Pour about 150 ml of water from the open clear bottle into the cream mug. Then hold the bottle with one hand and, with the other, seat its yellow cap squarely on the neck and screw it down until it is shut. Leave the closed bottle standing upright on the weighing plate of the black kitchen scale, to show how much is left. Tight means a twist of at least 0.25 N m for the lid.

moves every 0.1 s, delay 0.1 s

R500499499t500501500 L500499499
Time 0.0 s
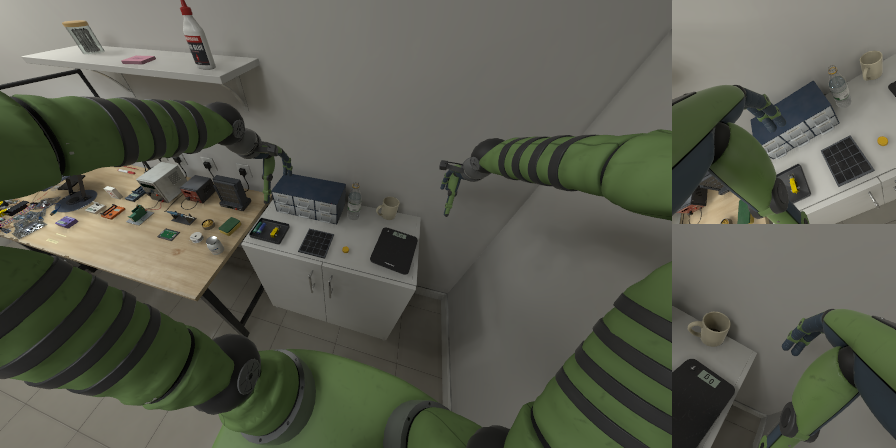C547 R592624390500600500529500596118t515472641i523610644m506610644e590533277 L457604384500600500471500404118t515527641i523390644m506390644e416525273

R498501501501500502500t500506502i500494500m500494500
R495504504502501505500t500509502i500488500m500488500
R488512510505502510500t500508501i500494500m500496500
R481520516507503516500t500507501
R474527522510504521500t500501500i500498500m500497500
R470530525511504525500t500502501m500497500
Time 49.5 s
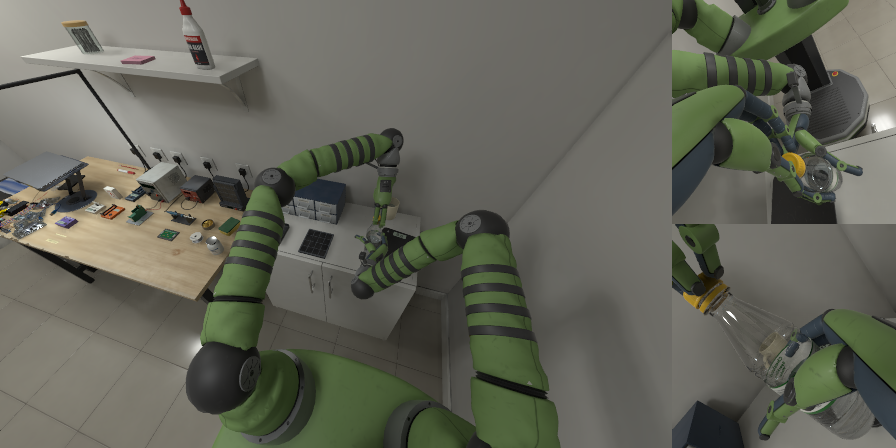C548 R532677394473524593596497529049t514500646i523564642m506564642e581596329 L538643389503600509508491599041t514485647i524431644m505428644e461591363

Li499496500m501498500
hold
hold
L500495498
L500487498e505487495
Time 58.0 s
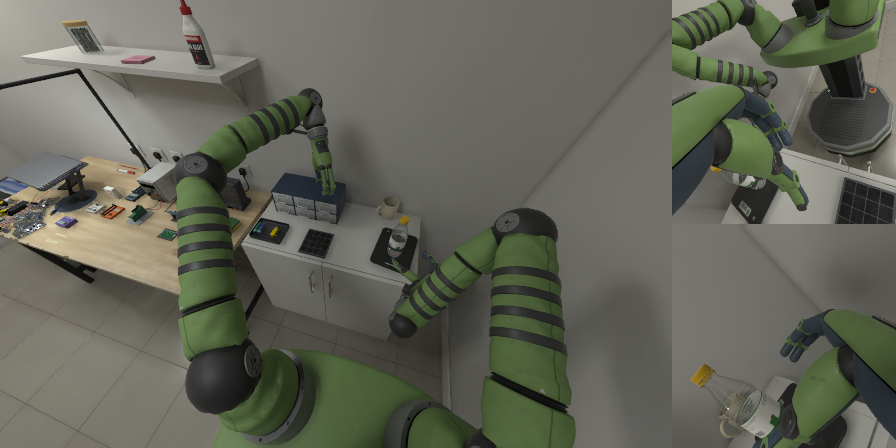C548 R567671363488519597599494514100t515484643i523599643m506598643e597588323 L489619402500600500458500591055t515494646i523424644m506423644e425575354

hold
hold
hold
hold
hold
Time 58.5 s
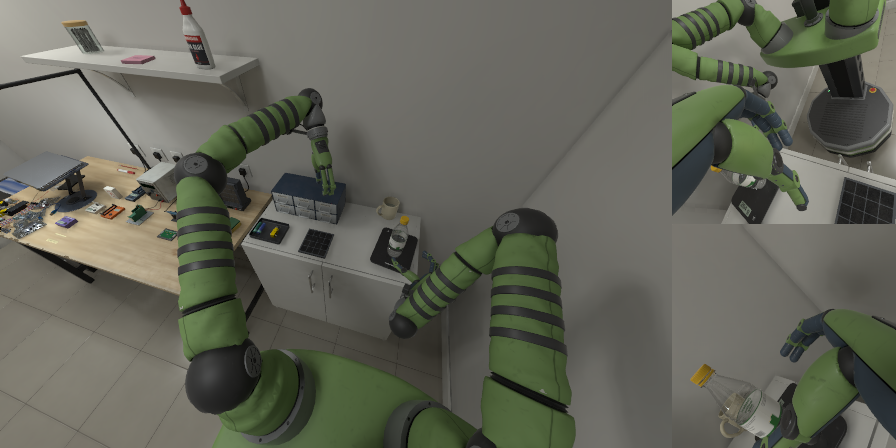C548 R567671363488519597599494514100t515484643i523599643m506598643e597588323 L489619402500600500458500591055t515494646i523424644m506423644e425575354

done
